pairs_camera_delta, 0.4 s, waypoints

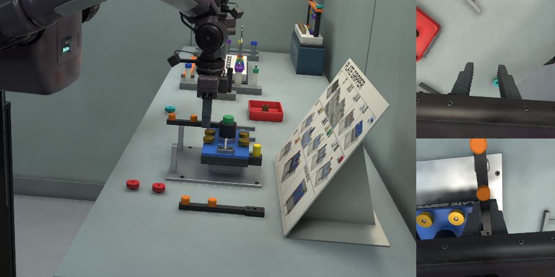R -5 -41 1510, -7 95 32, 6 -31 95, 13. L 13 -219 1748, -6 95 32, -83 13 -55, 36. Base. Camera 525, 6 -95 -32

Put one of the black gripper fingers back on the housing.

R: position x=+0 y=+1 z=+0 grip=+23 | L: position x=+0 y=+0 z=+0 | base forward=+0 left=+0 turn_left=+0.0
